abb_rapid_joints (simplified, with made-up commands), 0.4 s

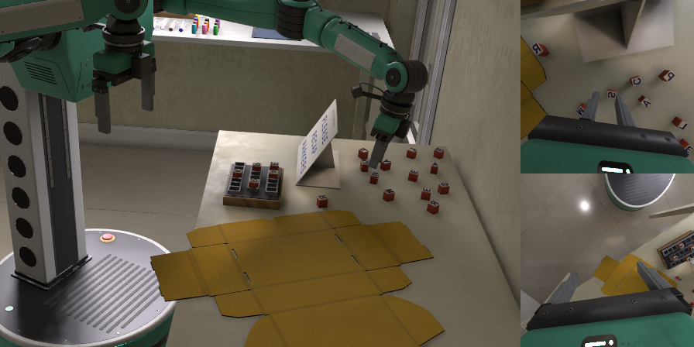R joints 127 69 -109 119 -71 98 -130, 459 -351 275, 0 0 -100, 0 100 0, 110. L joints 87 13 -96 40 100 -90 30, 770 155 64, -16 -6 -98, -5 100 -5, 31. Torso joints 534. Base. Camera 1163 -1230 754, -39 79 -47, 88 47 6
T_ROB_R: MoveAbsJ [127.3,68.9,-108.6,119.2,-70.8,97.8,-130.5], v10, fine, tool0;
T_ROB_R: g_MoveTo 110.0;
T_ROB_L: MoveAbsJ [87.1,12.8,-95.8,40.2,100.3,-90.3,29.8], v10, fine, tool0;
T_ROB_L: g_MoveTo 30.8;
Set_torso [534.5];
Set_base [0.0,0.0,0.0];

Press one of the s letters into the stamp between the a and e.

T_ROB_R: MoveAbsJ [127.2,68.9,-108.7,119.2,-70.9,97.8,-130.5], v10, fine, tool0;
T_ROB_L: MoveAbsJ [86.3,13.2,-96.5,39.6,100.4,-89.4,30.9], v40, fine, tool0;
Set_base [0.1,0.0,0.0];
